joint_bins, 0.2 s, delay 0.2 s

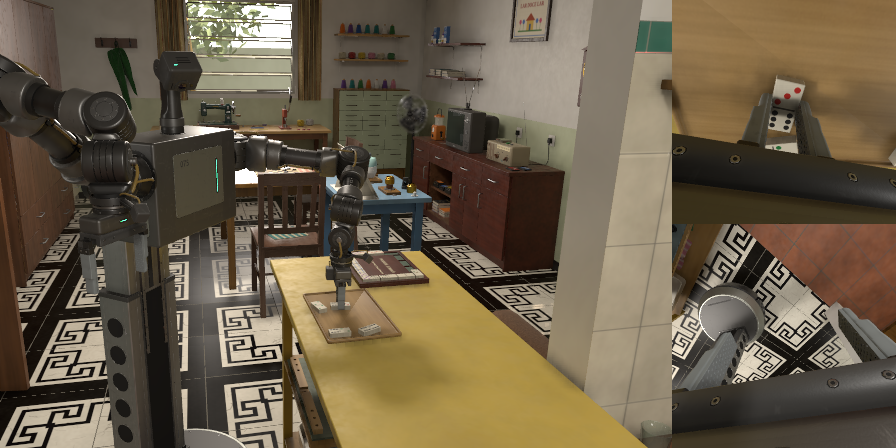R joints -2 129 -1 115 -69 33 121, 353 -541 344, 0 0 -100, 0 -100 0, 110. L joints 86 28 -112 105 -68 -9 17, 473 202 24, 0 0 -100, 51 -86 0, 26. Torso joints 801. Base. Camera 1114 -1291 734, -39 88 -28, 91 41 2

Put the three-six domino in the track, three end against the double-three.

128 128 129 128 128 128 129 255 134 138 132 136 122 133 145 1 128 128 128 128
